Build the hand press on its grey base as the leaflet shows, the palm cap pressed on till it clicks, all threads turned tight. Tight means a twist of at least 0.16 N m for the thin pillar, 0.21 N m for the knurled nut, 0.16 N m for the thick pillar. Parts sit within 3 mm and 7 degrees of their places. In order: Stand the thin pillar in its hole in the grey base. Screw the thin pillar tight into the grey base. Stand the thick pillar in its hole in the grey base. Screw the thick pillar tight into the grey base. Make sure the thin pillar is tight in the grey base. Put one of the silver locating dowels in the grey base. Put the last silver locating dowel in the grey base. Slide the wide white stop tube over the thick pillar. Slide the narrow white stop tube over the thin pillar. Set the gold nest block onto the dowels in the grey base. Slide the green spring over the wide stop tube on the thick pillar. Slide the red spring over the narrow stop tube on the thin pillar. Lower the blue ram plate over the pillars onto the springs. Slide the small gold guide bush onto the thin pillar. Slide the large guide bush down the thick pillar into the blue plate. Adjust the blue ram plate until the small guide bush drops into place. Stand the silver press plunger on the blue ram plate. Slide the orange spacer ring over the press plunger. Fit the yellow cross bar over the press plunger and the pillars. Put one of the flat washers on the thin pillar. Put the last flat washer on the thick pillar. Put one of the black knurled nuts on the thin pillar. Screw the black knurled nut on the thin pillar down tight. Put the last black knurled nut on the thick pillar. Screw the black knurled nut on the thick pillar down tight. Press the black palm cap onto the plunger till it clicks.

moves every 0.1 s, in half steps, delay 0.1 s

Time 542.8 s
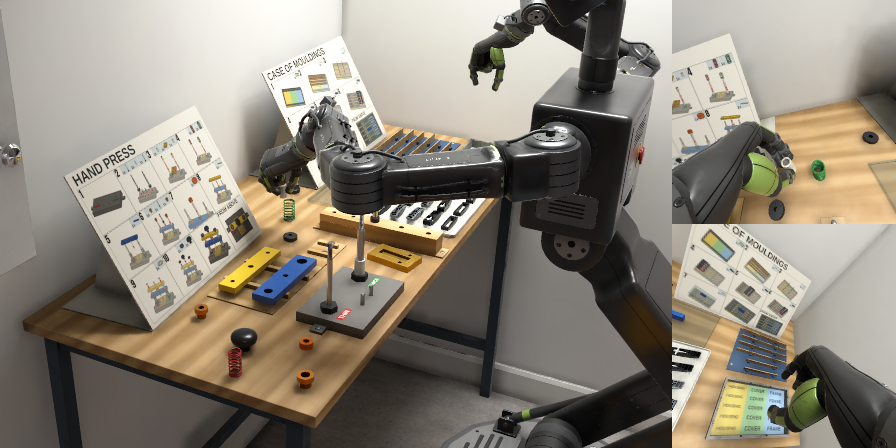C525 R590649762500600499430501571026t515518625i515576626m507544574r490540566l479539560e676634753 L477681668505594534598501482008t515464624i523439625m506442625r490457556l478458551e512636570

L523460382e532476387
L525460381
L523458382
L522458380
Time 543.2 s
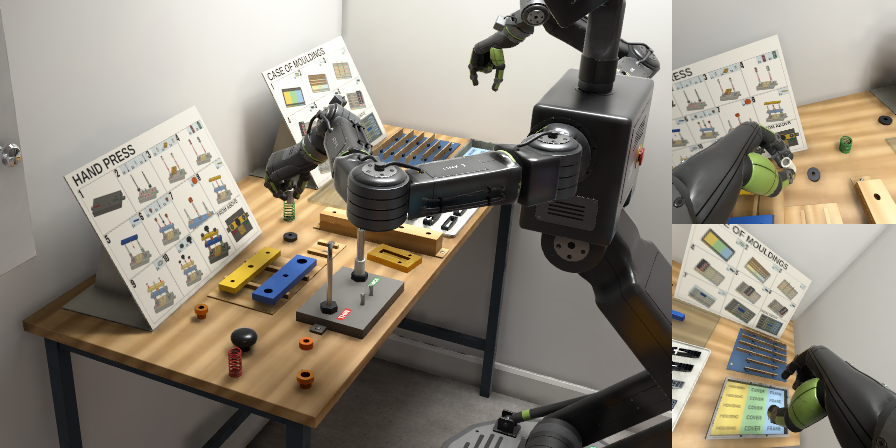C525 R590649762500600499430501571026t515518625i515576626m507544574r490540566l479539560e676634754 L481673643505594534598501482008t515464624i523439625m506442625r490457556l478458551e520632546

L522460380
L523460382
L524460384
L523458382
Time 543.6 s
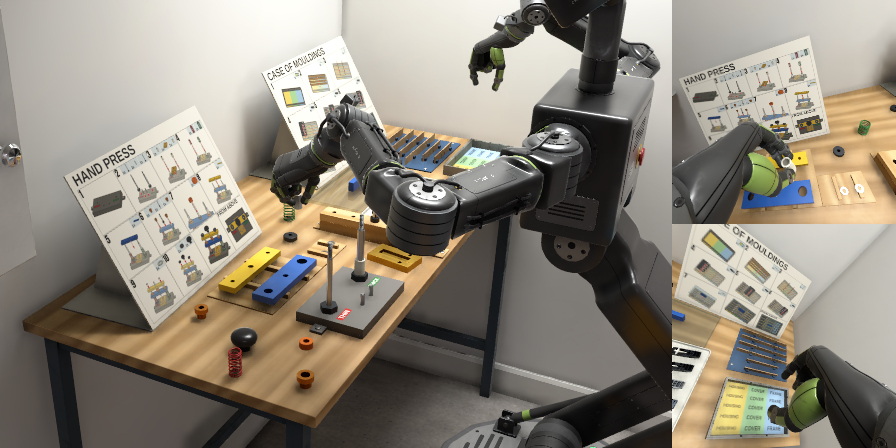C525 R590648762500600499430501571026t515518625i515576626m507544574r490540566l479539560e676634754 L486664618505594534598501482008t515464624i523439625m506442625r490457556l478458551e537631526

L521458383
L521460383501502497500
L520464395
L517470412
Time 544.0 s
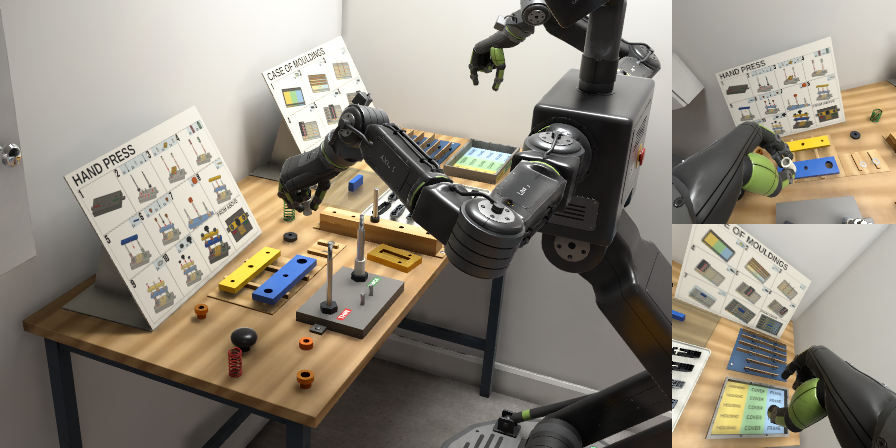C525 R590648762500600499430501571026t515518625i515576626m507544574r490540566l479539560e676634754 L491656594506594534598500482008t515464624i523439625m506442625r490457556l478458551e557631513

L511478444
L504490476
hold
hold
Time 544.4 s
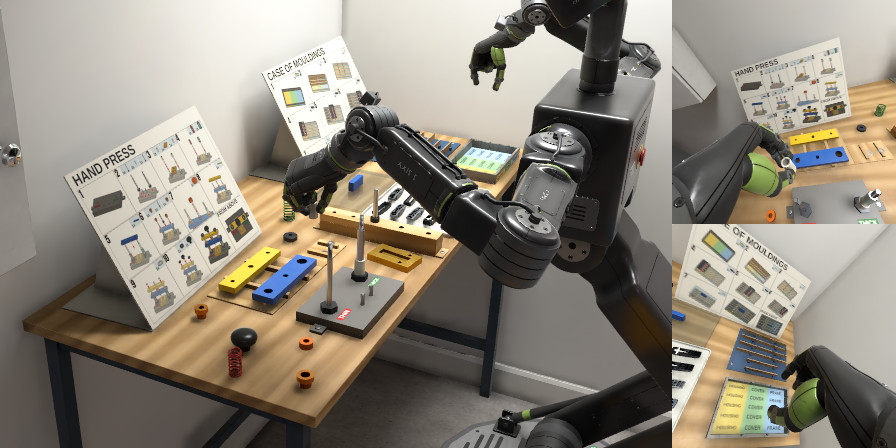C525 R590648762500600499430500572026t515518625i515576626m507544574r490540566l479539560e676634754 L492653587506594534598500482008t515464624i523439625m506442625r490457556l478458551e563632511

L498500501
hold
hold
L496500502
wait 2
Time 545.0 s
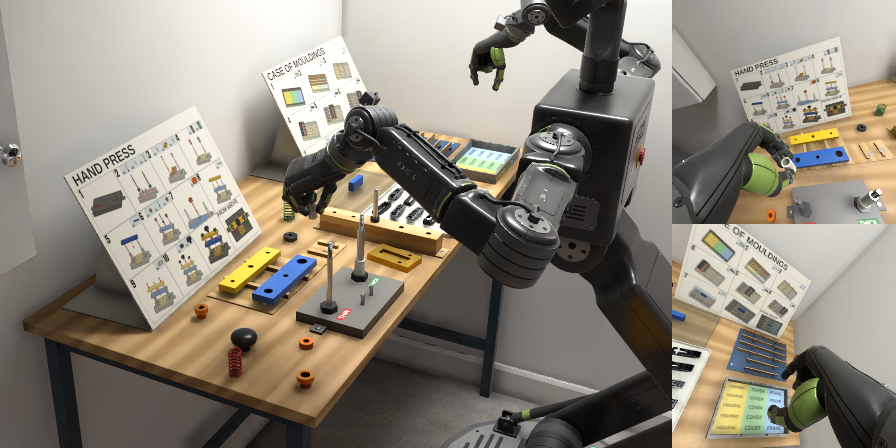C525 R590648762500600499430500571026t515518625i515576626m507544574r490540566l479539560e676634754 L492654587506594534598500482008t515464624i523439625m506442625r490457556l478458551e562632511

hold
L500500500 B499500500
B492500500
B480501500
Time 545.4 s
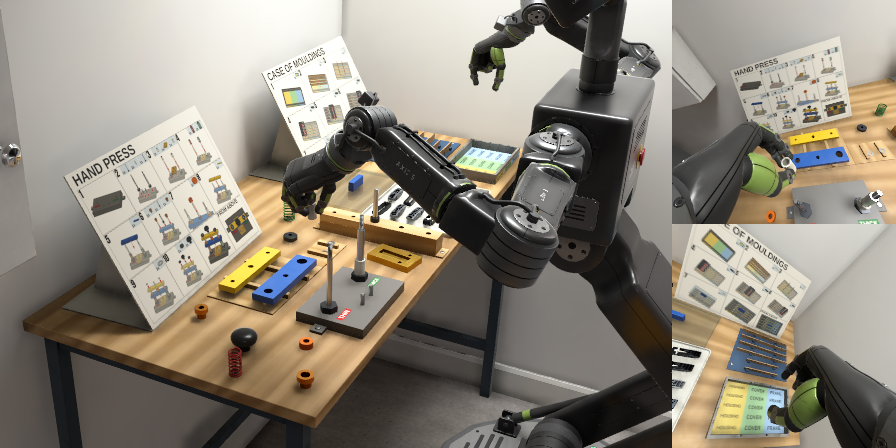C525 R591649762500600499430501571026t515518625i515576626m507544574r490540566l479539560e677634753 L492654586507594534598500482008t515464624i523439625m506442625r490457556l478458551e563632511

B473501500
B476501500
B488501500
hold
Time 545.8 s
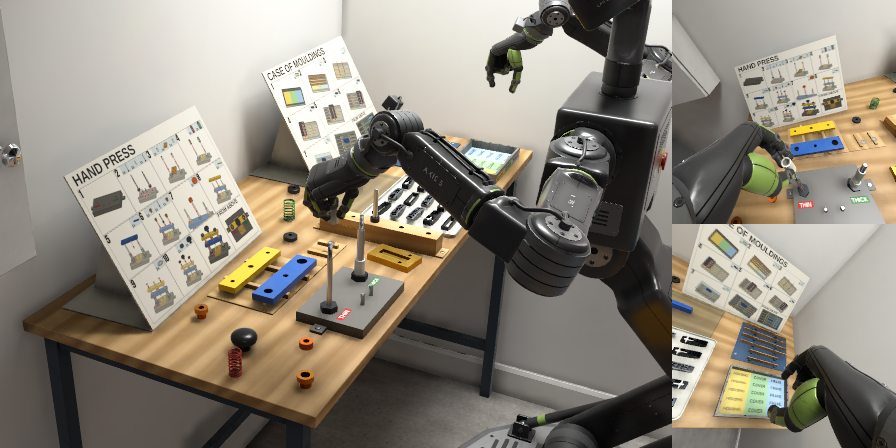C525 R601648756499600500430500572026t515518625i515575626m507544574r490540566l479539560e685634749 L503653581506594534598501482008t515464624i523439625m506442625r490457556l478458551e571632506

hold
Lt500493498m500503499
hold
hold
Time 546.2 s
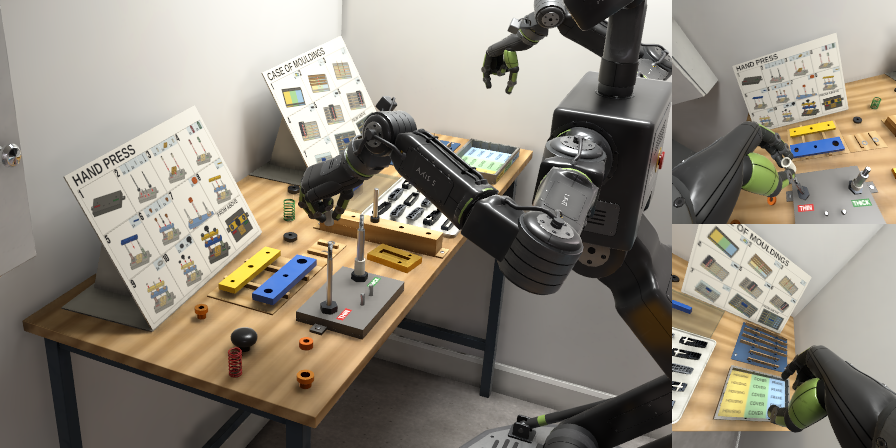C525 R598649758500600499430501571026t515518625i515575626m507544574r490540566l479539560e685634749 L500654582507594534598500482008t515464624i523439625m506441625r490457556l478458551e571632506

hold
hold
hold
hold
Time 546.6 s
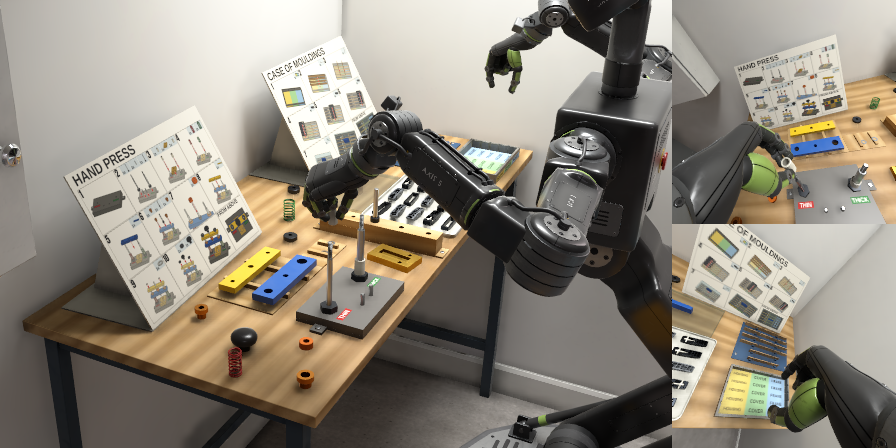C525 R599648757500600499430500571026t515518625i515575626m507544574r490540566l479539560e685634749 L501654582506594534598500482008t515464624i523439625m506441625r490457556l478458551e571632506

L499510503
L502522504
L501528502
L500528500498500501500
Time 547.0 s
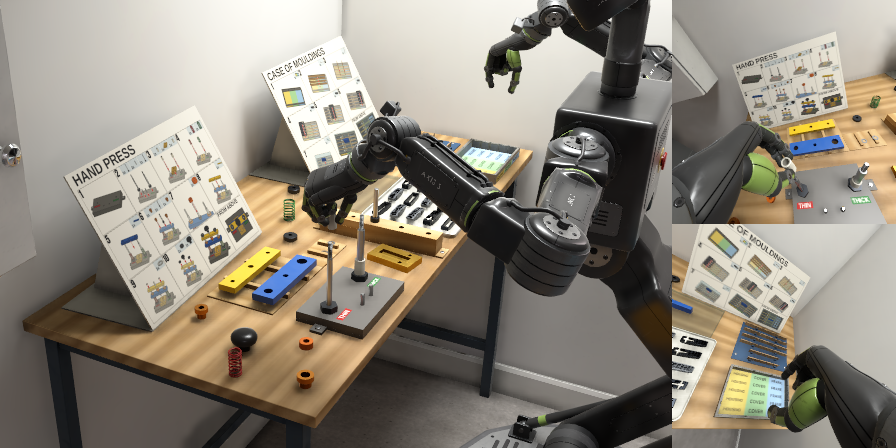C525 R599648757500600499430500571026t515518625i515575626m507544574r490540566l479539560e685634749 L501658582506594534598500482008t515464624i523439625m506441625r490457556l478458551e572632506

L500522500
L498514501
hold
L500502500
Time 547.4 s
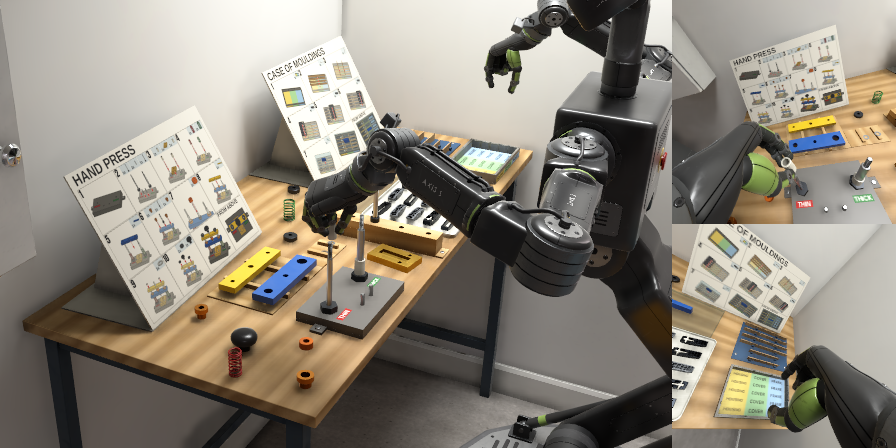C525 R599648757500600499430500571026t515518625i515575626m507544574r490540566l479539560e685634749 L501661582506594533598500482008t515464624i523439625m506441625r490457556l478458551e573631506

L500500500
hold
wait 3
L498500501498500501500
L498500501495500503500
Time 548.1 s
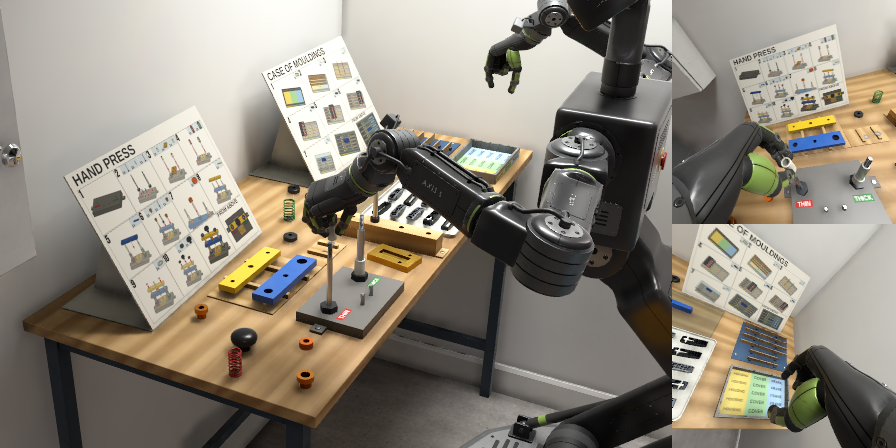C525 R599648757500600499430500571026t515518625i515575626m507544574r490540566l479539560e685634749 L501661582506594533598500482008t515464624i523439625m506441625r490457556l478458551e573631506

L496498502491500504500
L496498502491500504500
L498502501493500503500
L500508500
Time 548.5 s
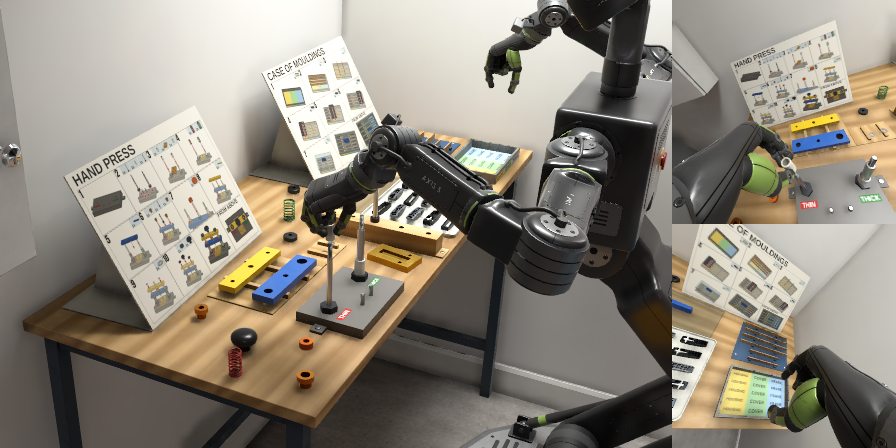C525 R599648757500600499430500571026t515518625i515575626m507544574r490540566l479539560e685634749 L500661582503596527598502481008t515464624i523439625m506441625r490457556l478458551e571631506

L500510500
L500510500
L498512501
L498512501
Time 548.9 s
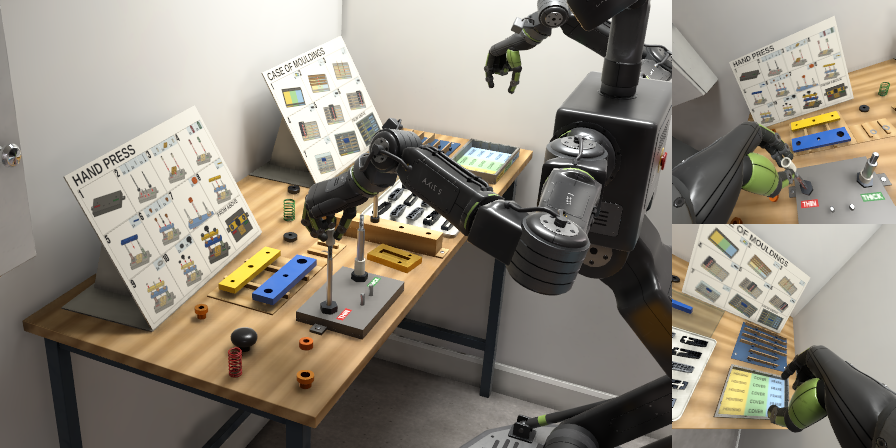C525 R599648757500600499430500571026t515518625i515575626m507544574r490540566l479539560e685634749 L500664582503596527598502481008t515464624i523439625m506441625r490457556l478458551e572631506

L499510498
L499510498
L498510501
L498510501
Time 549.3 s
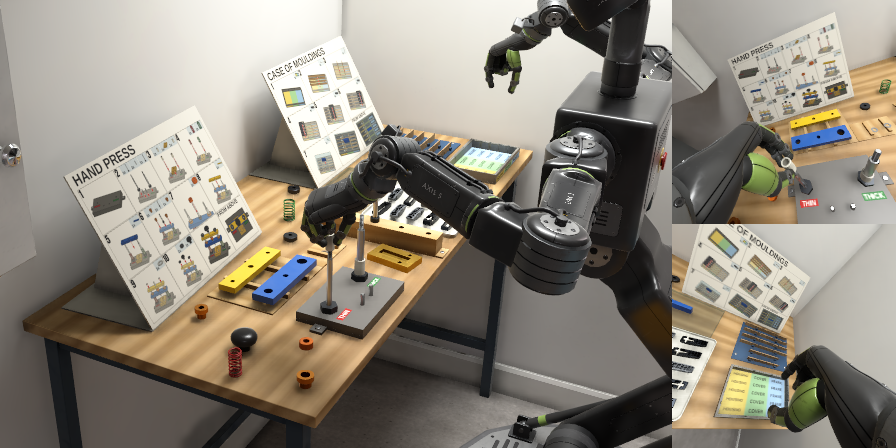C525 R599648757500600499430500571026t515518625i515575626m507544574r490540566l479539560e685634749 L500666582503596527598502481008t515464624i523439625m506441625r490457556l478458551e572631506

L500512500
L500512500
L500510500
L498510501t501494498
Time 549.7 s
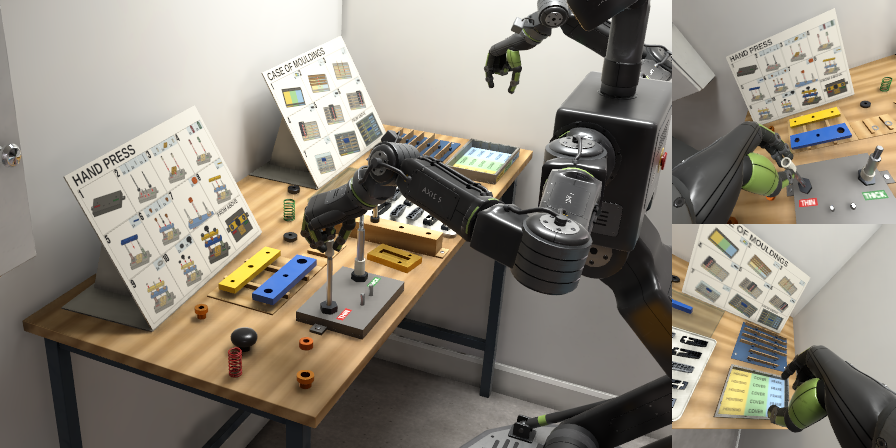C525 R599648757500600499430500571026t515518625i515575626m507544574r490540566l479539560e685634749 L500669582503596527598502481008t515464624i523439625m506441625r490457556l478458551e572631506

L498510501
L498510501
L500512500
L500510500
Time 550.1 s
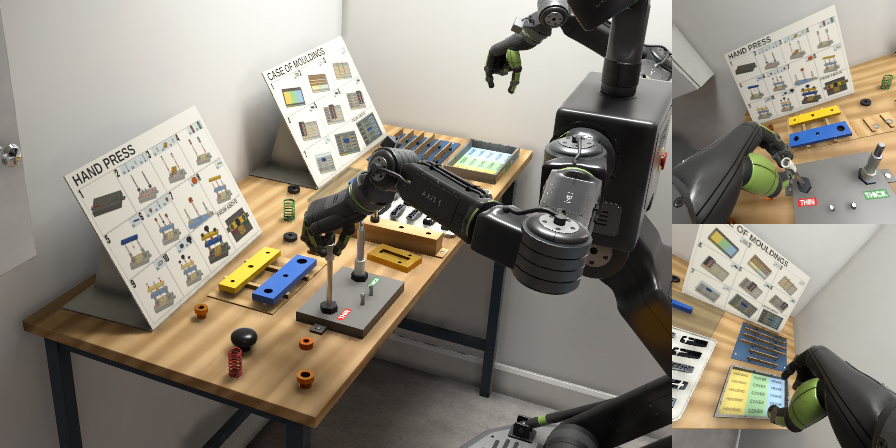C525 R599648757500600499430500571026t515518625i515575626m507544574r490540566l479539560e685634749 L500671582503596527598502481009t515464624i523439625m506442625r490457556l478458551e573631506

hold
hold
hold
hold
L498516501
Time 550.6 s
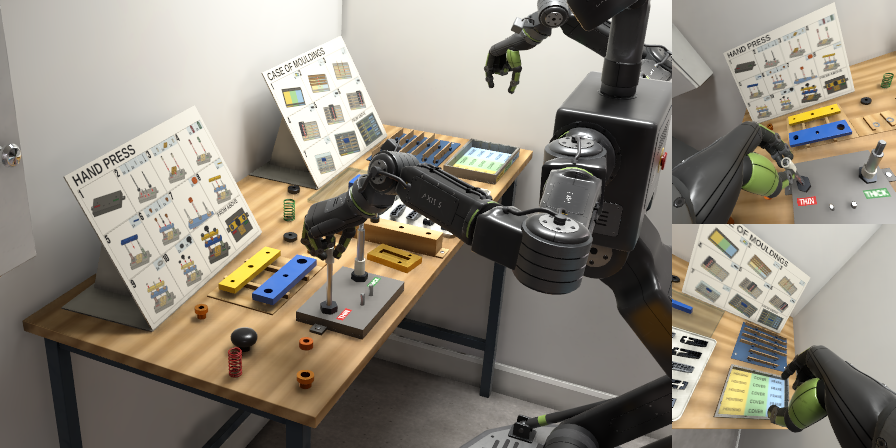C525 R599648757500600499430500571026t515518625i515575626m507544574r490540566l479539560e685634749 L500672582503596527598502481009t515464624i523439625m506442625r490457556l478458551e573631506

L498532501
L497546499498500501500
L497554499
L497558499
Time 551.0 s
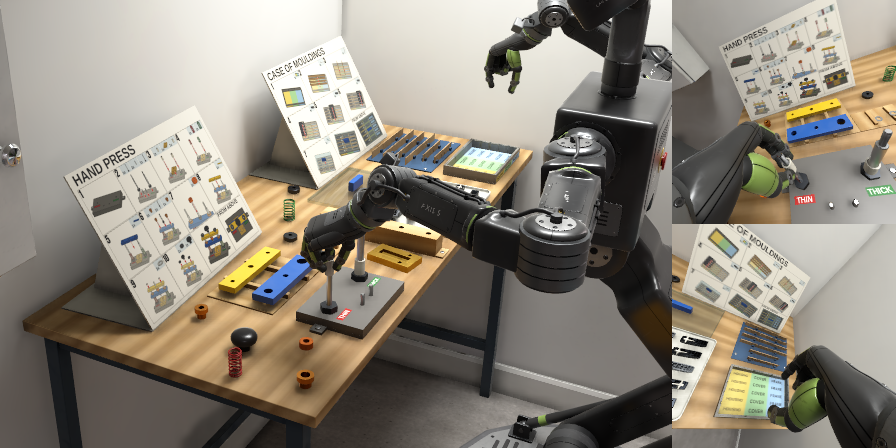C525 R599648757500600499430500571026t515518625i515575626m507544574r490540566l479539560e685634749 L500681582503596527598503481009t515465624i523440625m506442625r490457556l478458551e573631506

L497556499501498502500
L497548499
L497538499
L497522499
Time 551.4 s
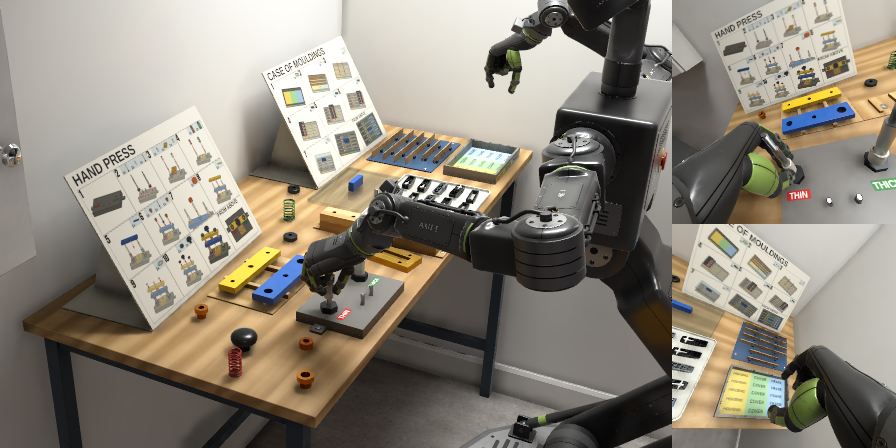C525 R599648757500600499430500571026t515518625i515575626m507544574r490540566l479539560e685634749 L501691582502596527598503482009t515465624i523440625m506443625r490457556l478458551e571631506

hold
hold
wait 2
L495500498497500499500
L495502498
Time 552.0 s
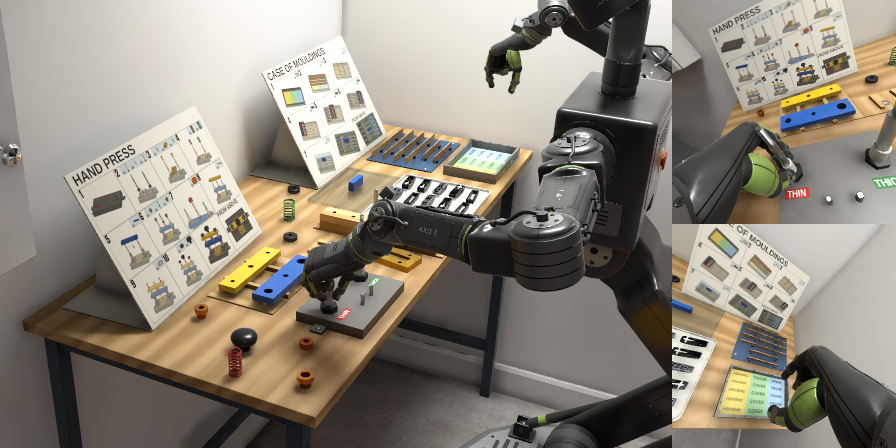C525 R599648757500600499430500571026t515518625i515575626m507544574r490540566l479539560e685634749 L500693582502596527598503482009t515465624i523440625m506443625r490457556l478458551e571631506

L496508497
L497510499t500491498m499500500
hold
L497500499t500492498
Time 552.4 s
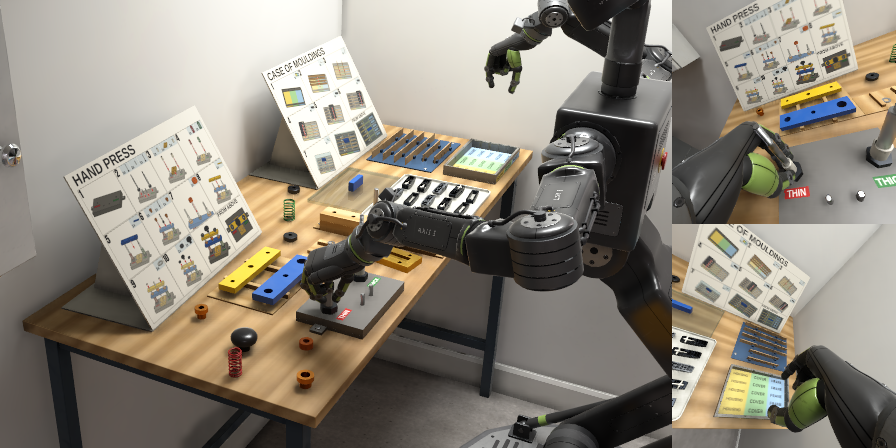C525 R599648757500600499430500571026t515518625i515575626m507544574r490540566l479539560e685634749 L501694582502596526598503481008t515465624i523440625m506444624r490457556l478458551e571631506

Lm500502499
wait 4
L498500501
hold
hold
hold
Lt500494498i500503499m500501500
Lt500498500i500501500
Lt500501500i500499500m500499500
Lt500503500i500497500m500497500
Lt500505500i500495500m500494500
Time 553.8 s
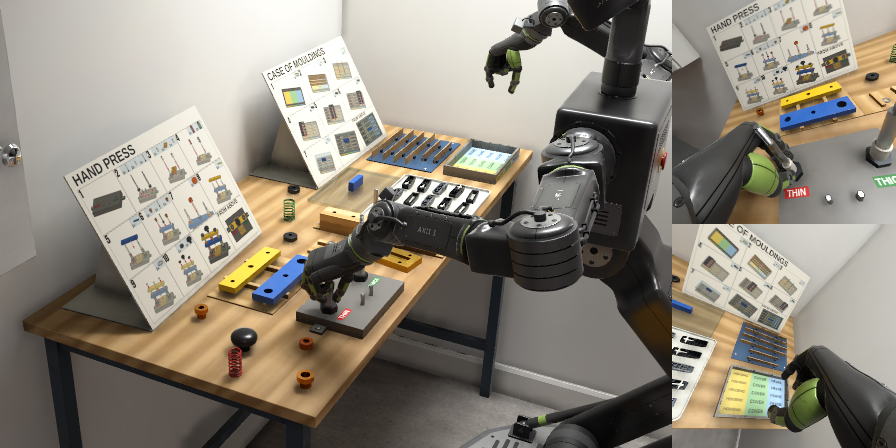C525 R599648757500600499430500571026t515518625i515575626m507544574r490540566l479539560e685634749 L501693582502597526598503482010t515466625i524439625m506444624r490457556l478458551e571631506

Lt500509500i500492500m500490501r500501502l500501501
Lt500507500i500495500r500502506l501502505
Lt500504500i500498500r500502504l501501504
Lm501498500r500502507l501501506
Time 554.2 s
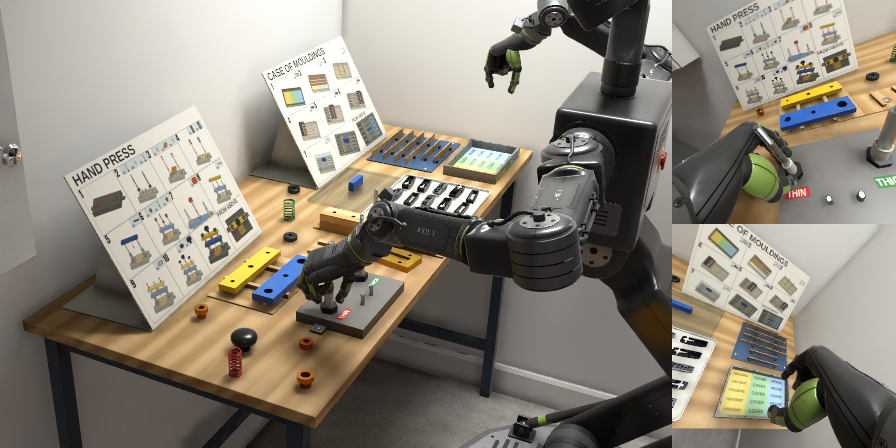C525 R599648757500600499430500571026t515518625i515575626m507544574r490540566l479539560e685634749 L500694582502597526598503482026t515474625i524432625m506434625r490458559l478460553e570631506

hold
L500498500r500501505l500501504
L497490499m500499500r500500502l500500502
L497476499
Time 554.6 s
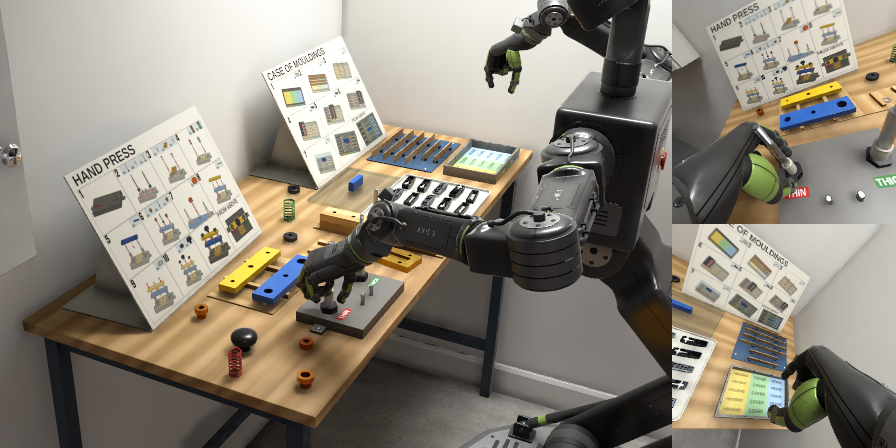C525 R599648757500600499430500571026t515518625i515575626m507544574r490540566l479539560e685634749 L500693582502597526598503482027t515475625i524432625m507433625r490460565l478461559e571631506

L497454499
L500432500
L500406500
L501388502
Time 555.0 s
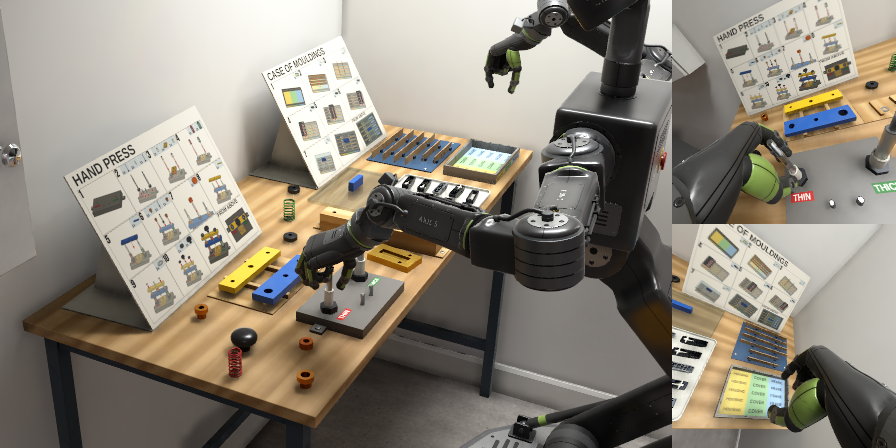C525 R599648757500600499430500571026t515518625i515575626m507544574r490540566l479539560e685634749 L500682582502597526598503482027t515475625i524432625m506432625r490460566l478461559e573630506

L501394502
L501416502501502497500
L500450500
hold
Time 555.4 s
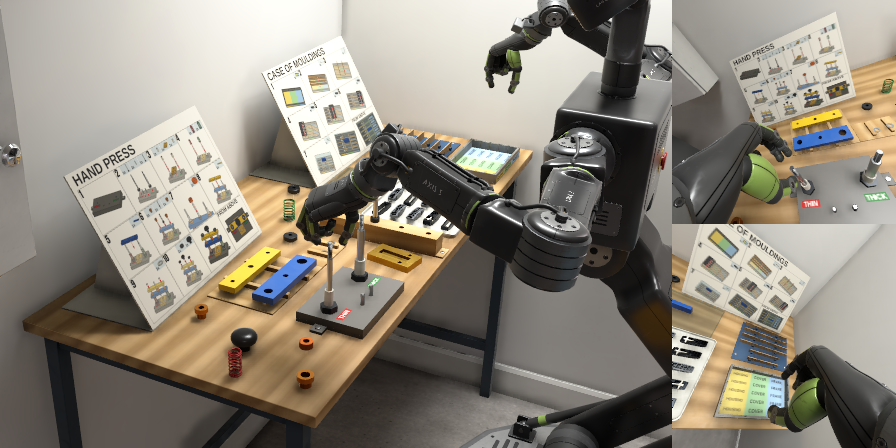C525 R599648757500600499430500571026t515518625i515575626m507544574r490540566l479539560e685634749 L500662582502597526598503481027t515475625i524432625m506432625r490460566l478461559e571630506

hold
hold
hold
L513502527496504502500t500504500i500496500m500496500
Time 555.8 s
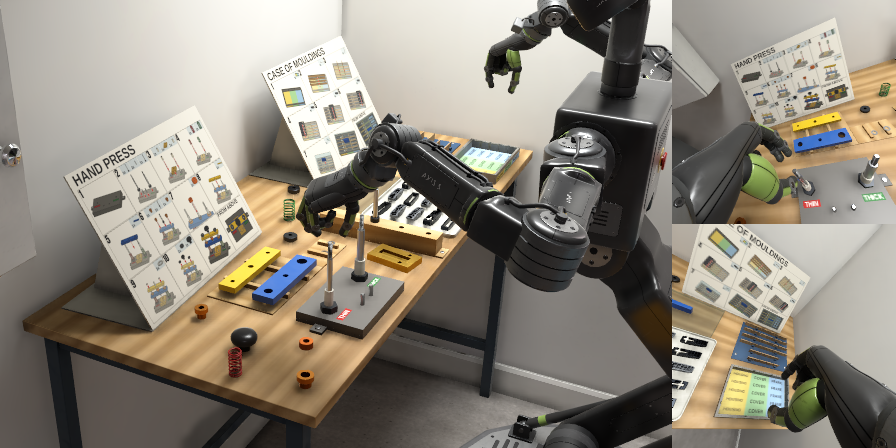C525 R599648757500600499430500571026t515518625i515575626m507544574r490540566l479539560e685634749 L500661582503596526598502481027t515475625i524432625m506432625r490460566l478461559e571630506

L526504554490510503500t500516500i500484500m500484500
L537508578486516502500t500527500i500472500m500473500
L544508587484518503500t500532499i500470500m500467500
L548510595484520503500t500524498
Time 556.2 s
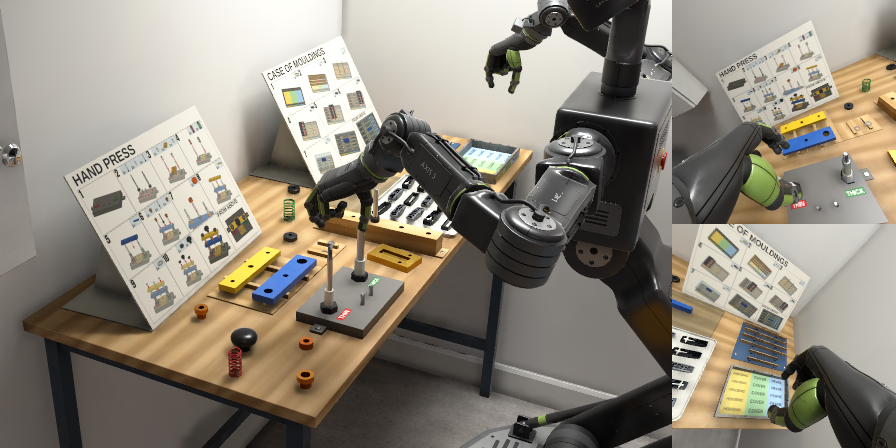C525 R599648757500600499430500572026t515518625i515575626m507544574r490540566l479539560e685634749 L508663596503599517596502471079t515500625i524405626m506406626r490460566l478461559e560631511

Re501500502 L549510596484520503500i500490499e407502560
L547510597482520504500i500496499e401498576
L544508596483520506500e402496592
L547512597483522506500e406498605
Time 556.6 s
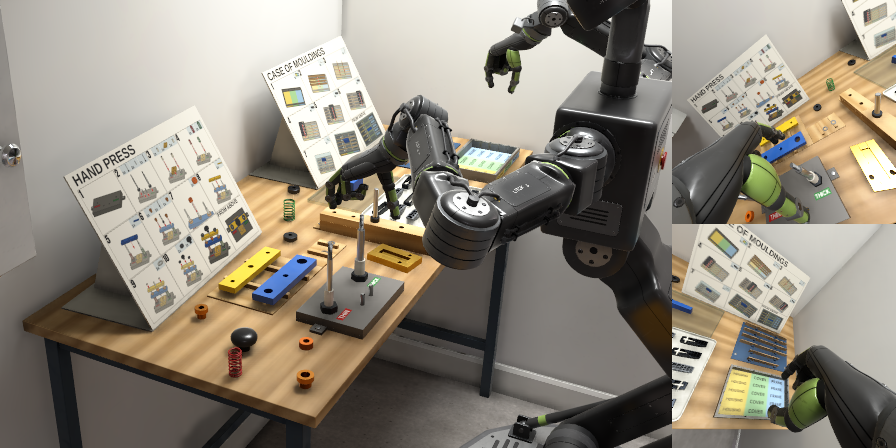C525 R599648757500600499430500572026t515518625i515575626m507544574r490540566l479539560e685634749 L518665616501600504590501457096t515512623i524395624m506394625r490460566l478461559e540631527

L547516593484520508500e417494613
L543530581486518507500
L538548566489514505500
L530572543493510503500
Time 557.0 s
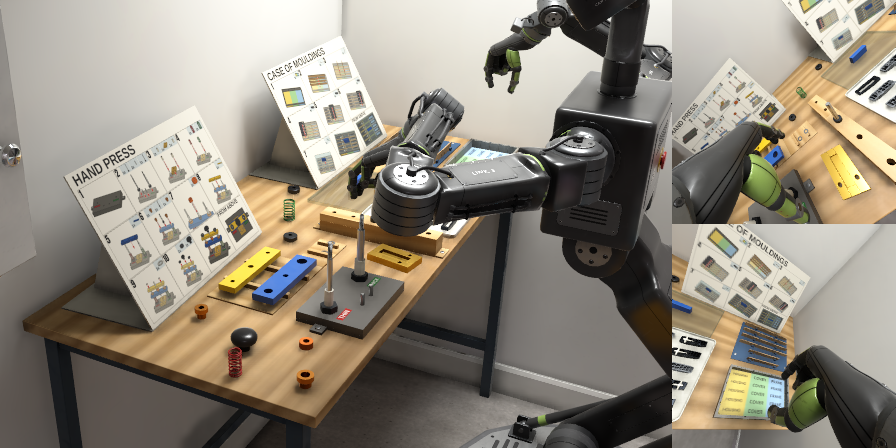C525 R599649758500600499430501571026t515518625i515575626m507544574r490540566l479539560e685634749 L527672634496600494584500445096t515512623i524394624m506394625r490460566l478461559e525632550

L520588524496506502500
L511592508
L503586501
L499566498e505532497
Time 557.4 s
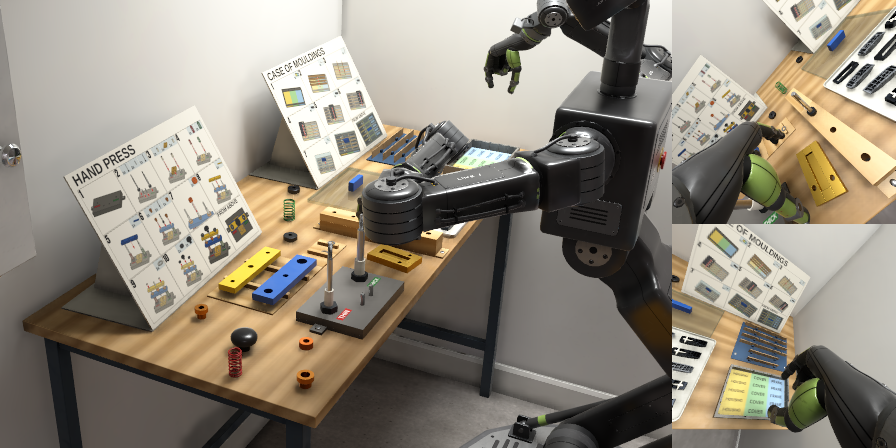C525 R599649758500600499430501572026t515518625i515575626m507544574r490540566l479539560e685634749 L530690637495600492582500443096t515512623i524394624m506394625r490460566l478461559e524642554

L499546498e504518498
L499524498
L501510497
L499502498
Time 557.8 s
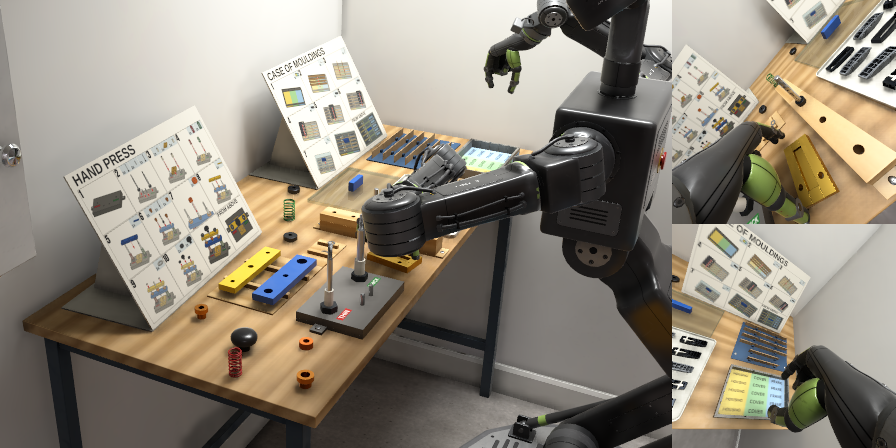C525 R599649758500600499430501571026t515518625i515575626m507544574r490540566l479539560e685635749 L530697637495600493582500443096t515512623i524394624m506394625r490460566l478461559e524645554

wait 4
L501498497
hold
L501498497
hold
hold
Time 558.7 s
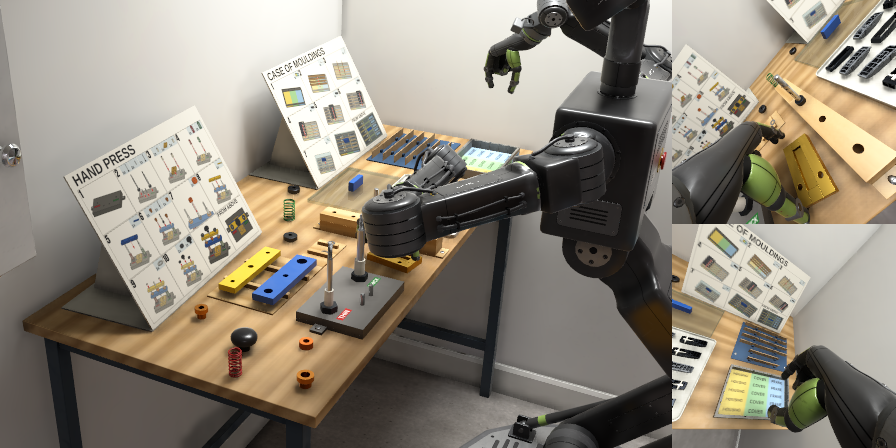C525 R599649758500600499430501571026t515518625i515575626m507544574r490540566l479539560e685635749 L530697637495600493582500443096t515512623i524394624m506394625r490460566l478461559e524645554

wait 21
L505502502501502502500
L512508507
L517516512500504500500
L514520511
L510522506500502500500
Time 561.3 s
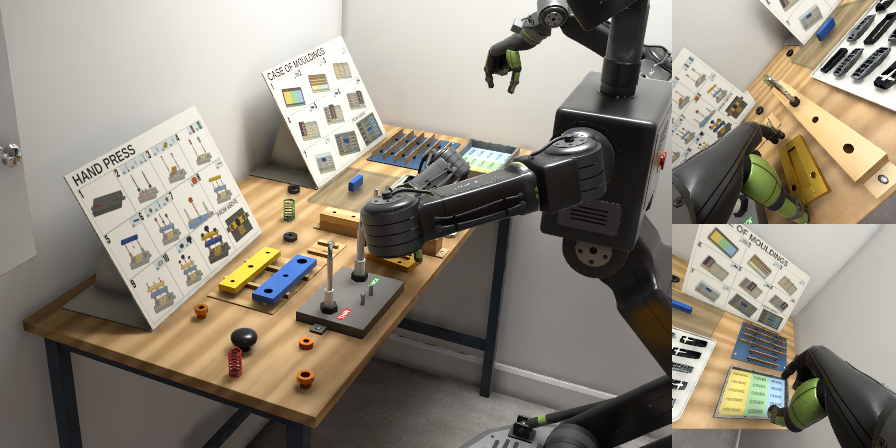C525 R599649758500600499430501571026t515518625i515575626m507544574r490540566l479539560e685635749 L533700639495600493581500441096t515512623i524394624m506394625r490460566l478461559e524648557

L503518501
L501512497
hold
hold
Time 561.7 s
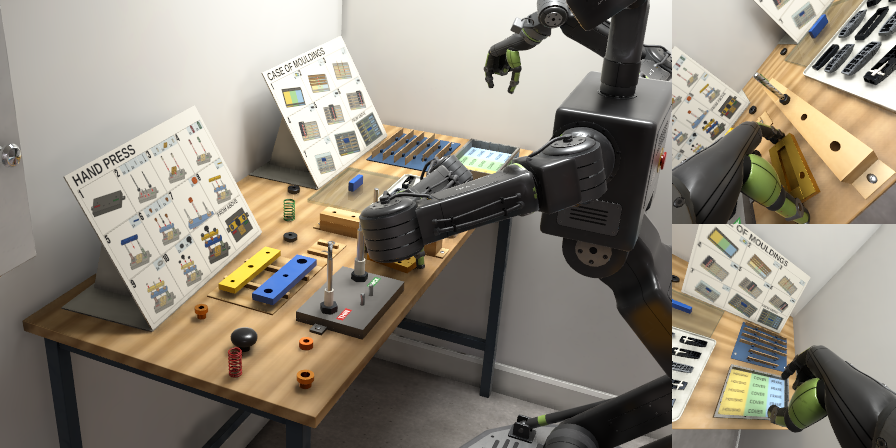C525 R599649758500600499430501571026t515518625i515575626m507544574r490540566l479539560e685635749 L534703640494600493581500441096t515512623i524394624m506394625r490460566l478461559e524650558

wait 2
Lt500491501i500508501m500505500
hold
Lt500492501i500503501m500505500
Lt500499501i500500501m500505500
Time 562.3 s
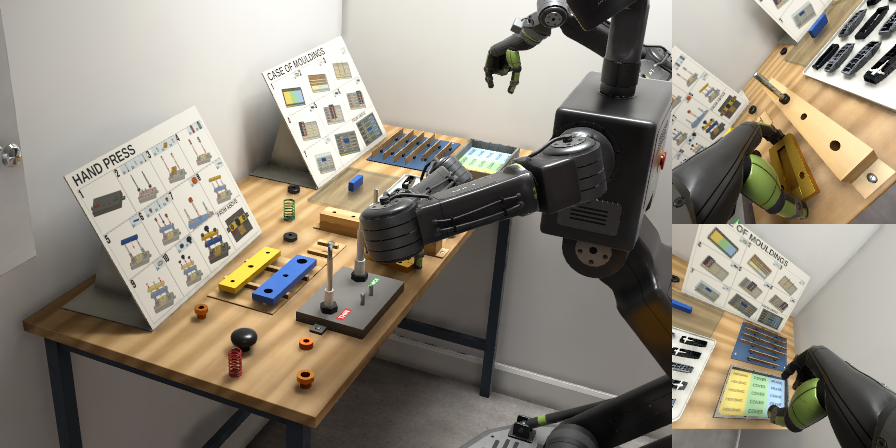C525 R599649758500600499430501571026t515518625i515575626m507544574r490540566l479539560e685635749 L534703640494600493581500441093t515506624i524398625m506398625r490460566l478461559e524650558

Lt500484502i499510502m500507501r500500499
Lt501468501i499520502m500514500r500500497l501500498
Lt502453497i498526502m500521500
Lr500500497l501500497
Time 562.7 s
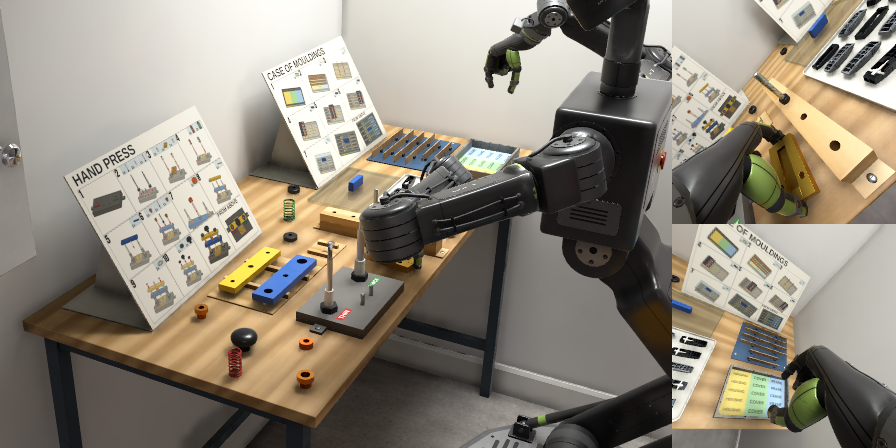C525 R599649758500600499430501571026t515518625i515575626m507544574r490540566l479539560e685635749 L534703640494600493581500441090t515505624i524399625m507399625r490460563l479461558e524649558

Lr500500497
Lm499521499l501500498
Li499525502r500500497l500500498
hold
Lr500499497l500500498
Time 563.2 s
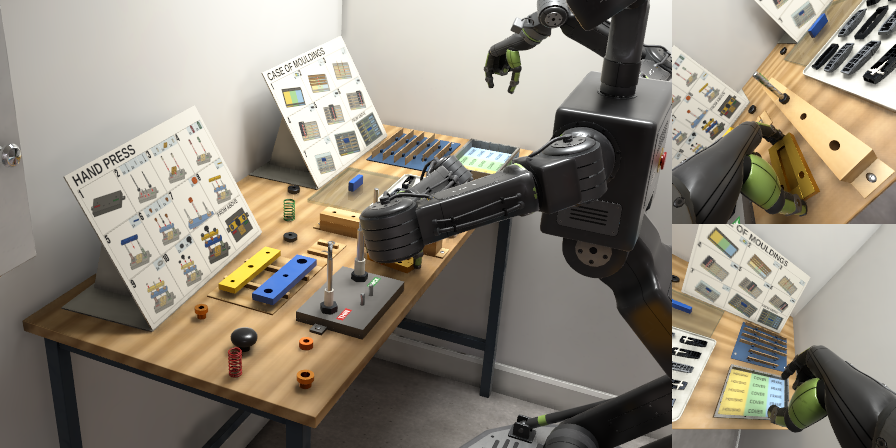C525 R599649758500600499430501571026t515518625i515575626m507544574r490540566l479539560e685635749 L534703639495600493581500441090t515504624i524399625m506399625r490460560l479460555e524649558

L499494498
L499482498r500499498l500499498
L499466498
L502450499
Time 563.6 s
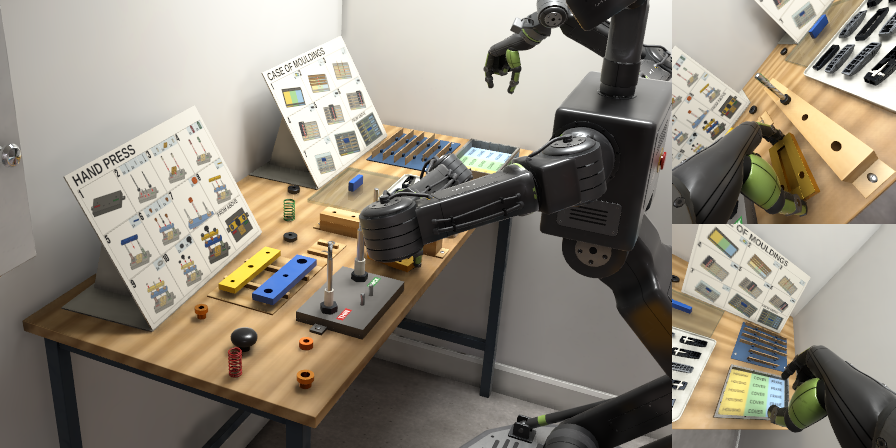C525 R599649758500600499430501571026t515518625i515575626m507544574r490540566l479539560e685635749 L534700639495600493581500441090t515504624i524399625m506399625r490459557l478460552e524648558

L502426499r499499499l500499499e491460504
L502400499e488442503
L501382497e490434503
L503372496r500498499l500499499e492428506
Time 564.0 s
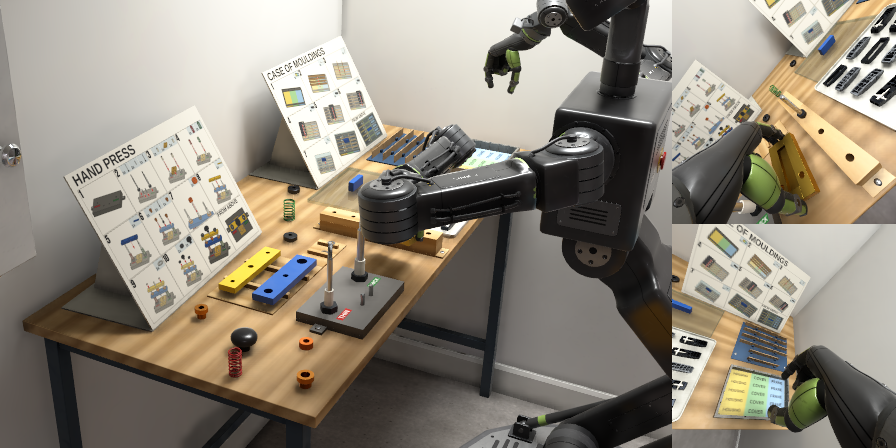C525 R599649758500600499430501571026t515518625i515575626m507544574r490540566l479539560e685634749 L534682639494600493581501441090t515504624i524399625m506399625r490458556l478459552e522638559

Re502500499 L501370493e498426501
L496374482e504432485
L482396458501496497500e519450456
L464436420502490499500e536482409
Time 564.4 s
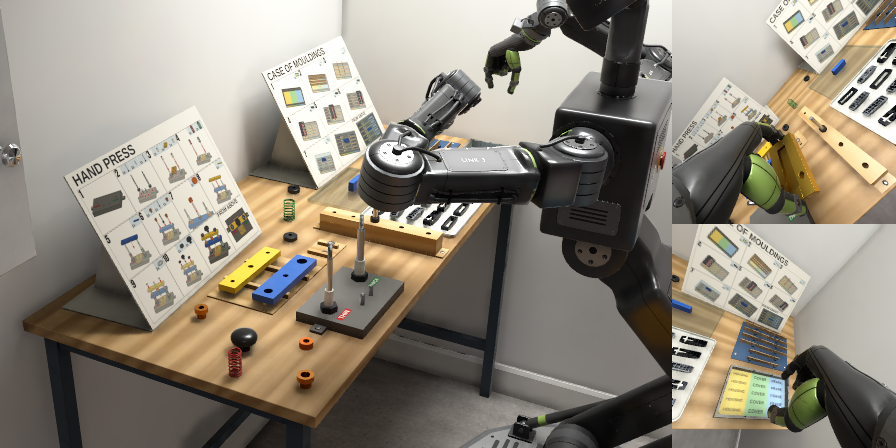C525 R599649758500600499430501571026t515518625i515575626m507544574r490540566l479539560e685634749 L532657635494600493581500442090t515504624i524399625m506399625r490457556l478458551e523624555

L451472393502486499500e556506380
L445490382502486499500
L445496385500486500500
L445500386500486500500
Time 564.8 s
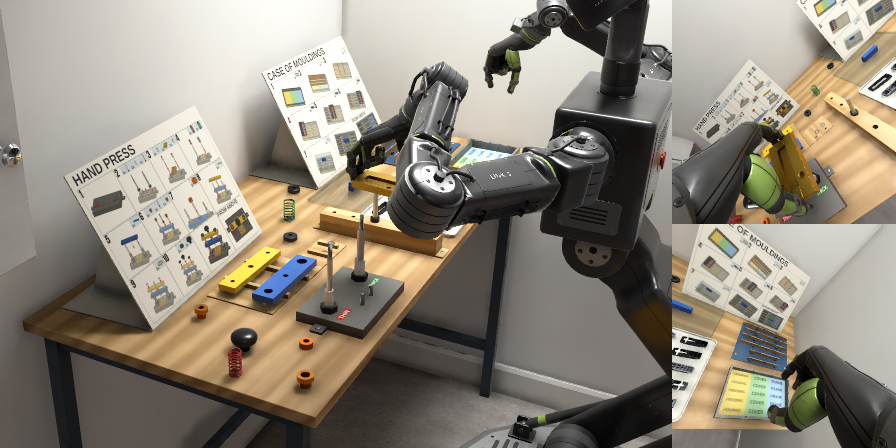C525 R599648757500600499430501571026t515518625i515575626m507544574r490540566l479539560e685634749 L520654612496600493587501450090t515504624i524399625m506399625r490457556l478458551e538627529

L452520401500488500500
L464560426500490500500
L477596456
L489614481498498501500
